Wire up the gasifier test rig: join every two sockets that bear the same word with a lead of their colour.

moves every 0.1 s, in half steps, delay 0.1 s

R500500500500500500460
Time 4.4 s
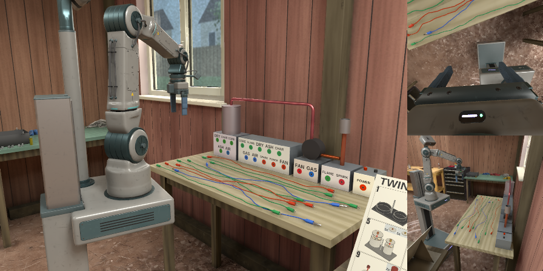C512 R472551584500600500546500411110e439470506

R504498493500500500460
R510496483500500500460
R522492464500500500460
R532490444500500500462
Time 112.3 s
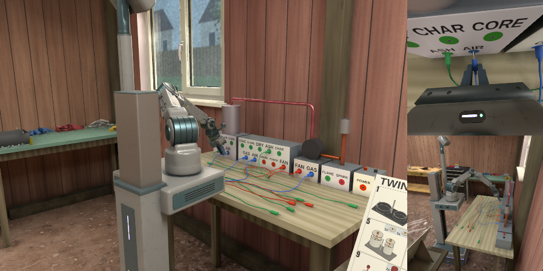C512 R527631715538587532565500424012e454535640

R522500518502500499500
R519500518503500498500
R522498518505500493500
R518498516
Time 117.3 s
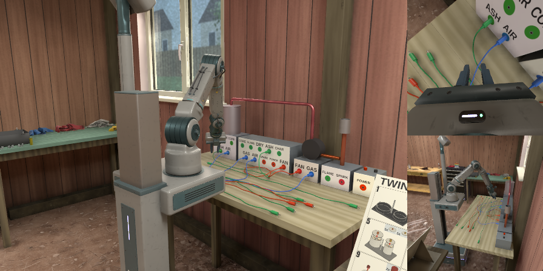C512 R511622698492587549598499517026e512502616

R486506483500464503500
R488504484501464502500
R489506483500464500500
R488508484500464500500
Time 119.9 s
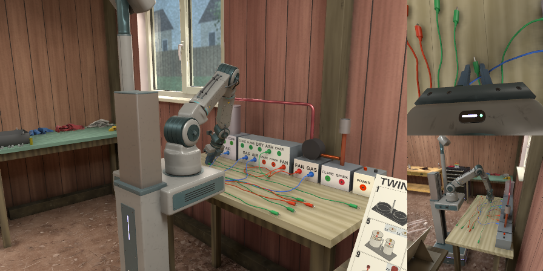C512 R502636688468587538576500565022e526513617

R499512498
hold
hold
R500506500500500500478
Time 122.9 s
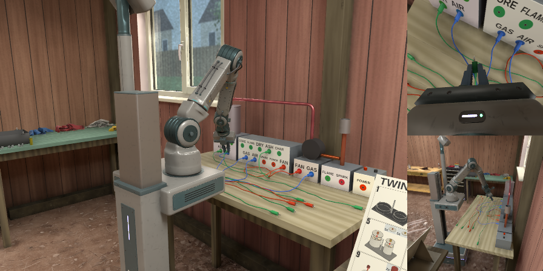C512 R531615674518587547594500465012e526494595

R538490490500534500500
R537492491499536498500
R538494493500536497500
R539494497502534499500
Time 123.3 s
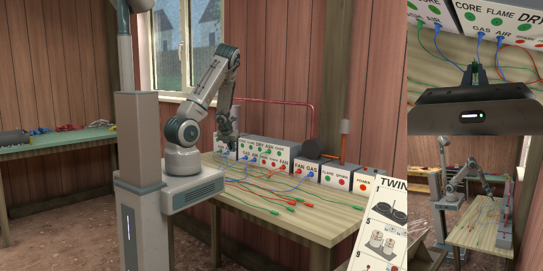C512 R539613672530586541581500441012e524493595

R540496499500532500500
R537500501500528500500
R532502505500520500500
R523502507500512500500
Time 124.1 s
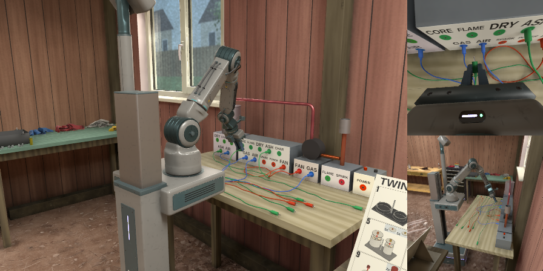C512 R549613673538587533565500424012e525495598

hold
hold
hold
R509498508e510506500
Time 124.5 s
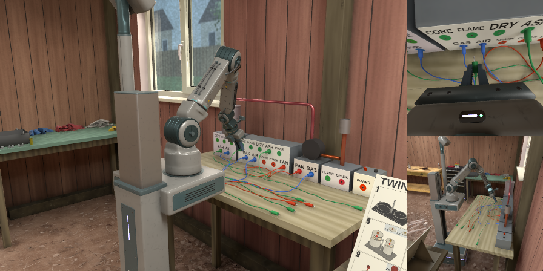C512 R549613673538586533565500424012e525495598

R518498516
R527500525
R532498531
R530498528
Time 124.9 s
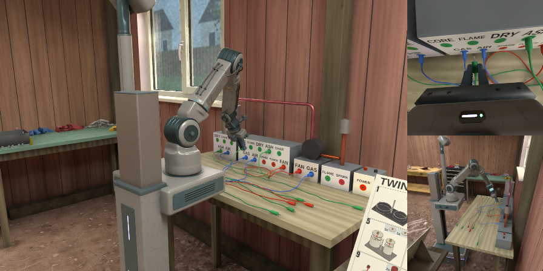C512 R554613678538586533565500424012e528498599

R525498521
R521498517
R518500516
R518500516502498499500
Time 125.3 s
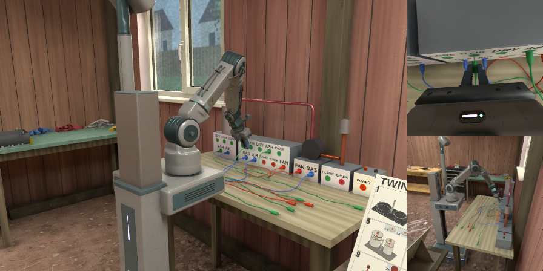C512 R559613682538587533565500424012e531501600

R522498518503498495500
R519498518503500495500
R519498518503500495500
R520496519505500496504
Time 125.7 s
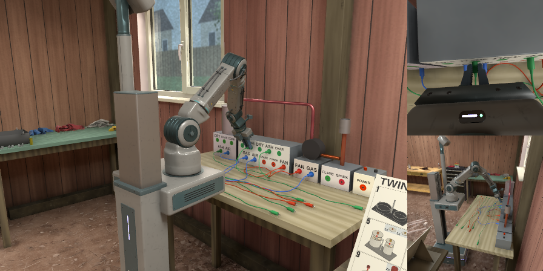C512 R561613684539586533566499425012e532503602

R525496521506500495500
hold
R523496523
hold
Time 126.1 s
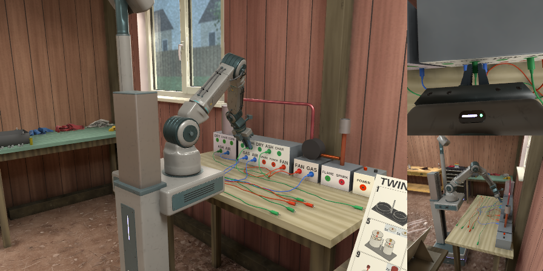C512 R561613684539586534566500425012e532503602

hold
hold
R518496516505498496500
R510496510502498499500
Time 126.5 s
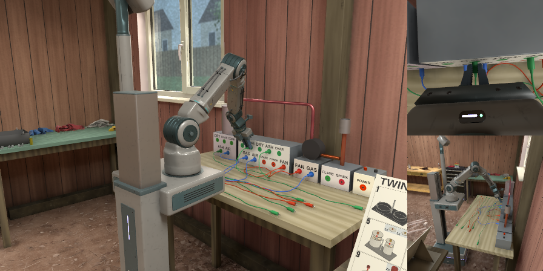C512 R561613684539586534566500425012e532503602

R504496505500500500500
R499498498500500500500
R499498498
R499498498500500500500
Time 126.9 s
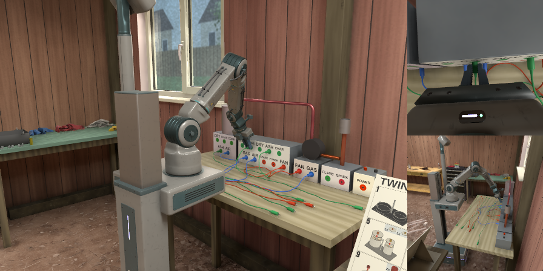C512 R561613684538586533566500425012e532502601

hold
hold
R497498500500500500510
hold
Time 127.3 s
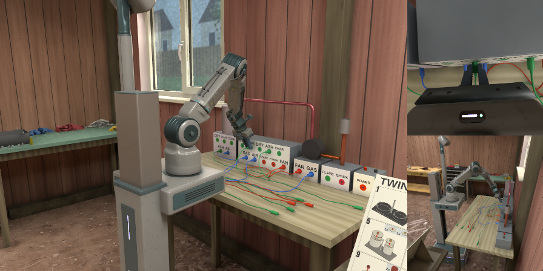C512 R561613684538586533566500425018e532503601

R498498497
hold
R500500497500500500504
R496496495
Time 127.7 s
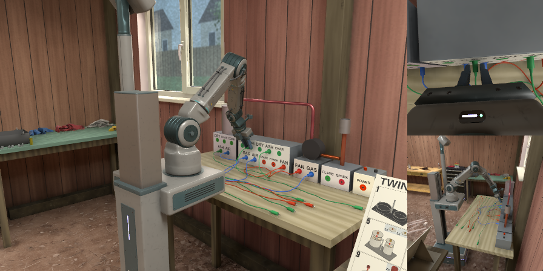C512 R560613684538586533566500425026e532502601

R493492488
R483484472500504500500
R477476455500508500500
R471474431500512500500
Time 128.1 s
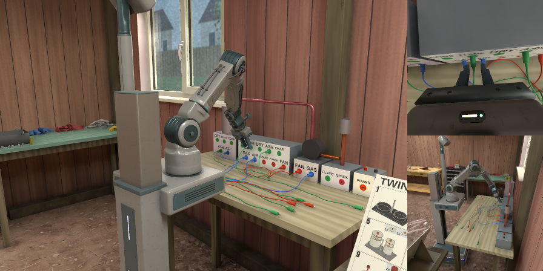C512 R557610678539586532564500423026e528497598

R472478413500518500500
R479484399500524500500
R491492392500526500500
R513500390500528500500
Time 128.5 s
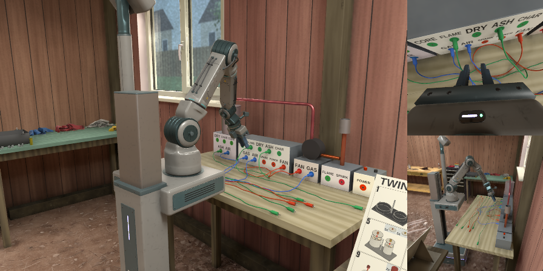C512 R553606658544586526551500414026e520487589

R531506394498528501500
R550510399498530501500e507490464
R561512403500530500500e517496466
R568510405500530500500
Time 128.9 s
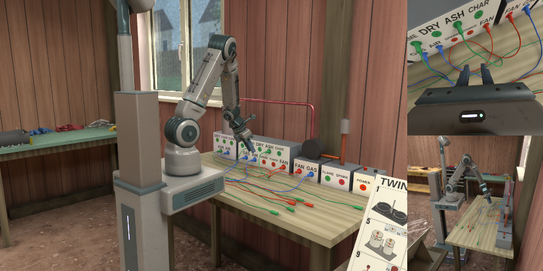C512 R562608636548586516531500405026e520484581

R570506409500530500500
R572504410500532500500
R575502410499532498500
R575502410497532500500
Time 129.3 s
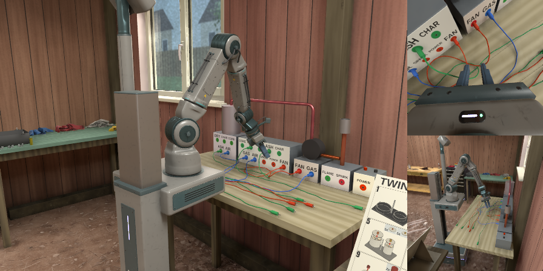C512 R578609616550586505508500400026e523484575

R573500412500530500500
R572500410500530500500e525508467
R573498409500530500500
R572500410500532500500
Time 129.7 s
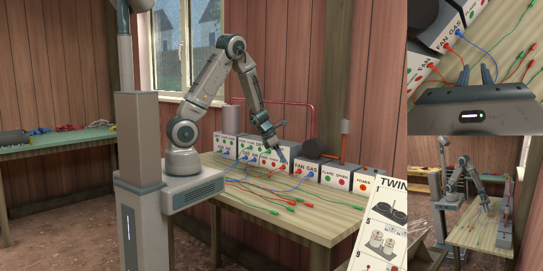C512 R594609597549587493486500401026e528486569

R572500410499532498500
R572500410499530498500
R572500410500530500500
R571502413500530500500
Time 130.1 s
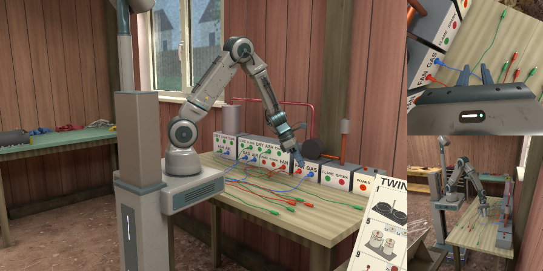C512 R610609578547587482463500407026e535489563

R571506413500532500500
R573512415500530500500
R572520417500530500500
R570532421499530498500
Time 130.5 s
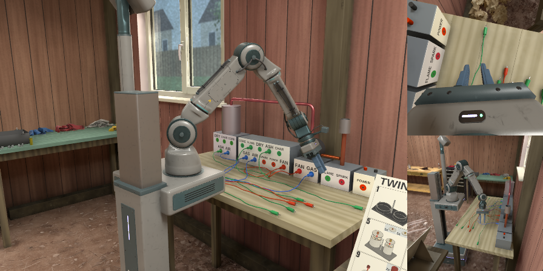C512 R626612559541587472443500418026e545497556

R566540425499528498500
R562546430500526500500
R554548437500524500500
R542546449499518498500
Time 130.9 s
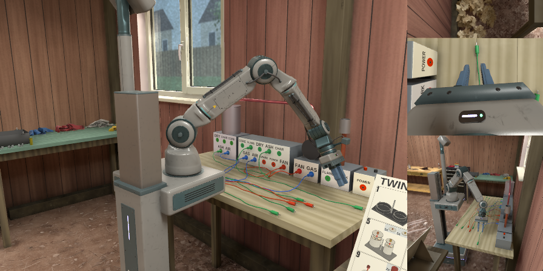C512 R639621544534587464428500431026e557511550

R531538462499512498500
R518526478
R510516487500502500500
R503506495
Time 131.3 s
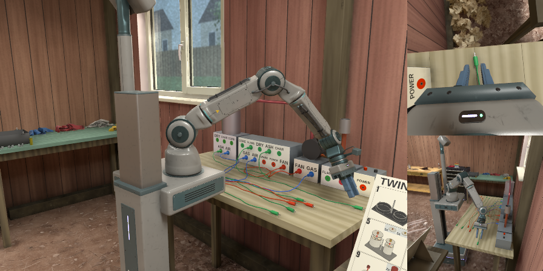C512 R644628538532587462424500435026e561518548

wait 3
R500500500
hold
hold
R505508493500496500500
R510518484500492500500
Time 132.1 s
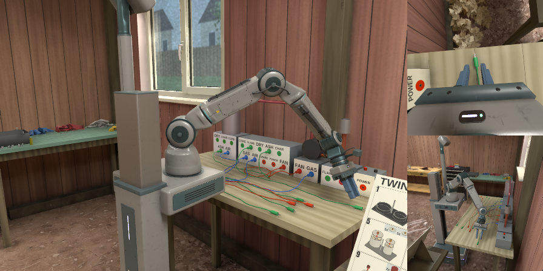C512 R644628538532587462424500435026e562519548

R512530480500490500500
R512534483499490498500
R507534492499492498500
R503530498
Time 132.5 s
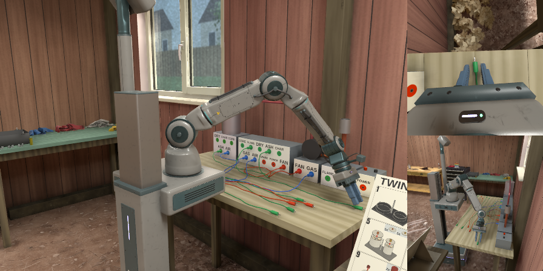C512 R647634534535586464428500430026e564524546

R500524500
R500514500
R500512500
R500512500501500502474
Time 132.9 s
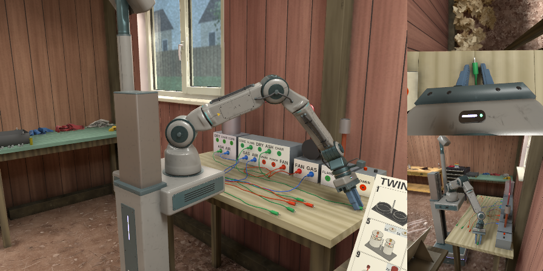C512 R647637534536586464429500430026e565525547

hold
hold
hold
hold
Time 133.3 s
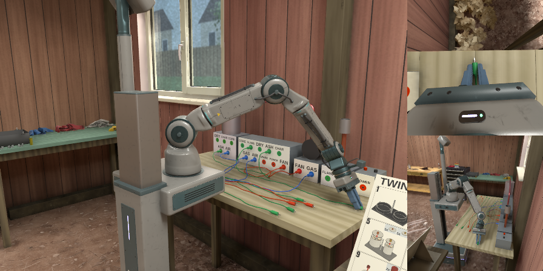C512 R647637534536586465429501429012e565525546

hold
R496504501500500503504
R492496503
R489482509498494501500
R486466514500488500500
R482460519500480500500
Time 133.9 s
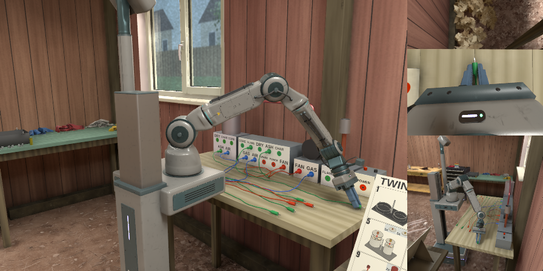C512 R645634536537586466432500426012e563521546

R480460523500472500500
R478464527500468500500
R477470529501464502500
R475474530501462502500
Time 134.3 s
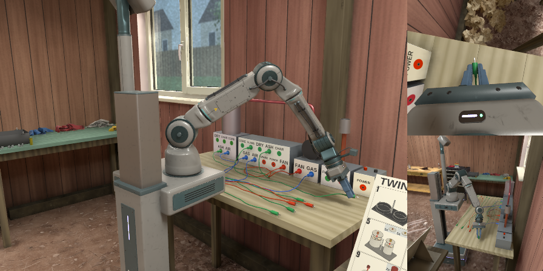C512 R640626542544586475451500413012e557511546

R474478531500462500500e474462505
R472480535500464500500
R470484536500464500500
R470490536500462500500
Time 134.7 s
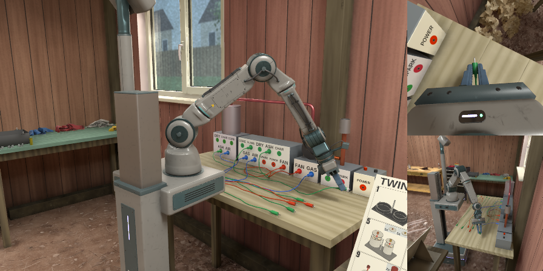C512 R634622549549586488477500403012e551504547

R471494541500462500500
R474498544500464500500
R476504547501464502500
R479510547501462502500
